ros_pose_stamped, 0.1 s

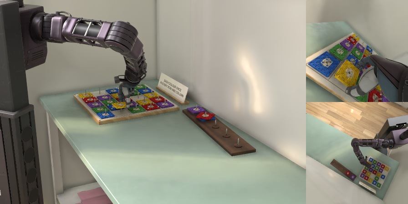R 260 -329 55, -3 1 -100, 67 75 -1, 55, tips 14 6 104, 20 73 105, 5 74 105, -9 35 50, -18 34 45. Base. Camera -1325 -1217 717, 85 41 -34, 43 -90 -1
pose: {position: {x: 0.2596, y: -0.3294, z: 0.0548}, orientation: {x: -0.356, y: -0.934, z: 0.000, w: 0.015}}
gripper: {position: 0.0546}
thumb: {thumb_x: 0.0136, thumb_y: 0.0064, thumb_z: 0.1044}
index: {index_x: 0.0195, index_y: 0.0734, index_z: 0.1053}
middle: {middle_x: 0.0055, middle_y: 0.0738, middle_z: 0.1055}
ring: {ring_x: -0.0087, ring_y: 0.0349, ring_z: 0.0498}
little: {little_x: -0.0181, little_y: 0.0340, little_z: 0.0453}
base: {forward: 0.0000, left: 0.0000, turn_left: 0.000}

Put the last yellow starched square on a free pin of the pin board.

pose: {position: {x: 0.2593, y: -0.3296, z: 0.0495}, orientation: {x: -0.356, y: -0.934, z: 0.000, w: 0.015}}
gripper: {position: 0.0400}
thumb: {thumb_x: 0.0139, thumb_y: 0.0134, thumb_z: 0.1044}
index: {index_x: 0.0201, index_y: 0.0706, index_z: 0.1054}
middle: {middle_x: 0.0055, middle_y: 0.0710, middle_z: 0.1053}
ring: {ring_x: -0.0089, ring_y: 0.0351, ring_z: 0.0496}
little: {little_x: -0.0178, little_y: 0.0340, little_z: 0.0453}
